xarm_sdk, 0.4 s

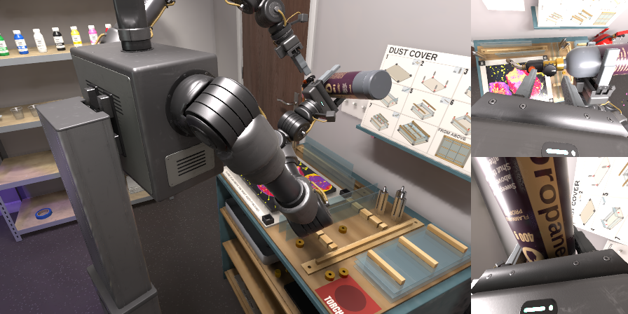R 605 -176 1347, 81 -20 55, 45 -39 -81, 73. L 593 -41 1359, 41 -38 -83, -60 -80 7, 50. Base. Camera -233 -652 1588, 57 67 -48, 75 -66 -3
right.set_servo_cartesian([604.9, -176.0, 1347.0, -55.8, -13.2, -112.3])
right.set_gripper_position(566)
left.set_servo_cartesian([593.4, -41.2, 1358.8, 175.0, -34.0, -33.8])
left.set_gripper_position(386)
base.move(0.0, 0.0, 0.0)

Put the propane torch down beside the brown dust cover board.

right.set_servo_cartesian([604.0, -175.5, 1349.9, -55.9, -13.9, -112.3])
right.set_gripper_position(491)
left.set_servo_cartesian([579.6, -30.3, 1383.4, 175.0, -34.0, -33.8])
